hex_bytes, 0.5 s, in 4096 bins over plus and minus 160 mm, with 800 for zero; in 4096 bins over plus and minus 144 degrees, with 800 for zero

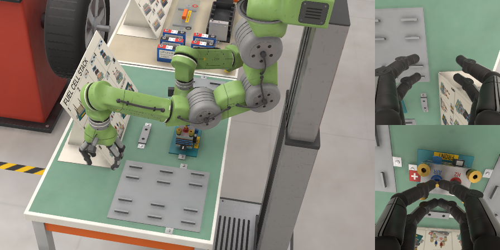R 43 1203 1349, 1 100 0, -1 0 -100, 1, tips 19 -9 146, 18 9 146, -18 6 145, -18 -5 146. L -202 1162 1101, 0 100 0, -98 0 21, 60, tips 18 38 147, 18 -38 146, -18 -38 146, -18 38 147. Base. Camera 1296, 3 67 74, 100 -5 0

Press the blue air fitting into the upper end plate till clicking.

7F97FA77E800800800FFF800800800800800800800800800800800800803804804800800800863800800800800800800800800800800800800800800800
